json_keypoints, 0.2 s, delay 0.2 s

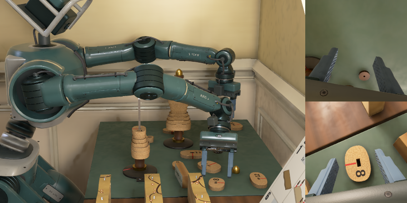R 555 -253 42, -14 -62 -78, -98 21 1, 63. L 639 131 106, 0 0 -100, 74 -67 0, 61. Base. Camera 318 -1600 644, 4 96 -27, 100 -4 0
{"right": {"points": [571.7, -179.1, 134.8, 595.9, -261.7, 41.4, 514.4, -244.4, 42.1]}, "left": {"points": [639.6, 130.4, 226.2, 669.5, 103.4, 106.1, 608.9, 157.7, 106.3]}, "base": [0.0, 0.0, 0.000]}

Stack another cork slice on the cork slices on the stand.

{"right": {"points": [572.3, -179.3, 130.2, 596.7, -262.7, 37.6, 515.2, -245.6, 38.2]}, "left": {"points": [639.3, 130.2, 226.4, 669.2, 103.2, 106.3, 608.6, 157.5, 106.6]}}
